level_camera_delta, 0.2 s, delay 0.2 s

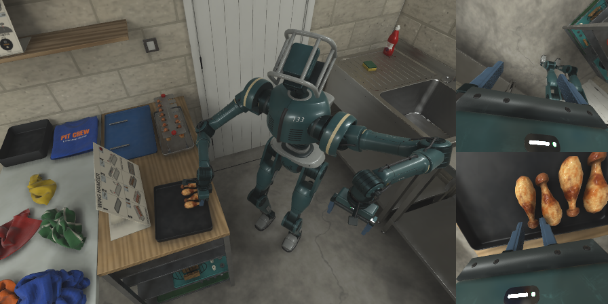R -201 1136 725, -21 98 -4, -20 -1 98, 31. L 352 827 434, 0 100 0, -74 0 68, 110. Base. Camera 1998, -4 73 68, 100 6 0

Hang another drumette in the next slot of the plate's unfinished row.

R500519500500500500500 L500500500 B500500500
